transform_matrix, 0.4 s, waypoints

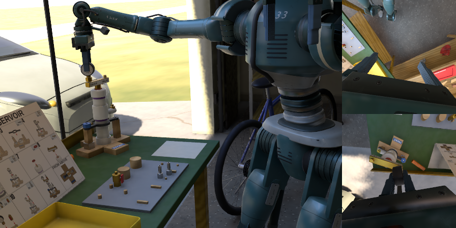R 441 -612 331, 0 0 -100, 51 86 0, 22. L 300 292 482, 0 0 -100, 0 100 0, 110. Base. Camera 932 961 579, -45 -85 -26, -88 48 -6
right matrix: -0.859 0.512 0.004 0.441 0.512 0.859 0.003 -0.612 -0.002 0.005 -1.000 0.331; gripper: 0.022
left matrix: -1.000 -0.002 0.001 0.300 -0.002 1.000 -0.001 0.292 -0.001 -0.001 -1.000 0.482; gripper: 0.110
base: 0.000 0.000 0.000

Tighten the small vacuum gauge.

right matrix: -0.765 0.643 0.004 0.441 0.643 0.765 0.002 -0.612 -0.002 0.004 -1.000 0.330; gripper: 0.000
